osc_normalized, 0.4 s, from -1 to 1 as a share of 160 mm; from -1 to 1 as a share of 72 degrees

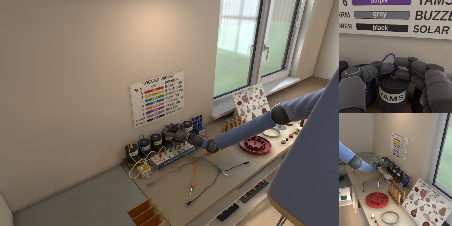R 1012 21 158, 96 26 -5, 26 -97 -1, 2, tips 0 -15 160, 15 7 162, -15 12 161. Base. Camera -91 650 937, 76 -45 -46, -52 -85 -3

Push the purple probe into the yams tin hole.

[-0.006, -0.005, -0.028, 0.000, 0.000, 0.000, 1.00, 0.000, 0.000, 0.000, 0.000, 0.000, 0.000, 0.000, 0.000, 0.000, 0.000, 0.000, 0.000]
